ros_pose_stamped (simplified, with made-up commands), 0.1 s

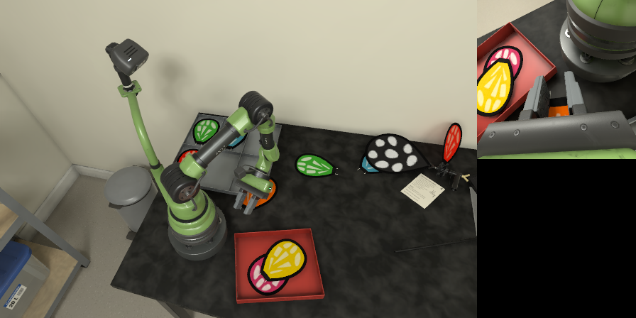R 143 -42 89, -75 -37 -55, -44 90 0, 26. Camera -48 -457 868, 27 58 -77, 87 -50 -7
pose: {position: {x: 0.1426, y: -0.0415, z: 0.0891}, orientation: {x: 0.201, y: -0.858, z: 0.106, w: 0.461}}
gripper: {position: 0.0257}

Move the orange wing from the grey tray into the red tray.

pose: {position: {x: 0.1343, y: -0.1070, z: 0.0885}, orientation: {x: 0.154, y: -0.866, z: 0.085, w: 0.467}}
gripper: {position: 0.0197}
